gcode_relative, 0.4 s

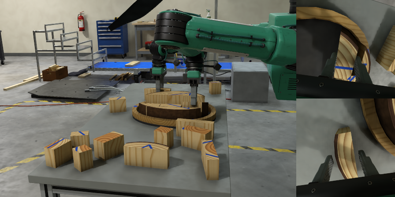R 631 -178 41, 0 0 -100, -2 100 0, 55. L 424 88 70, -3 27 -96, -7 96 27, 36. Camera 243 1321 441, 28 -92 -27, -96 -28 -3

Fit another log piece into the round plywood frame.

T1 G91 G1 X-0.2 Y0.2 Z0.2
T2 G91 G1 X1.0 Y6.9 Z-7.6 A0.0 B0.0 C0.0 S0.1
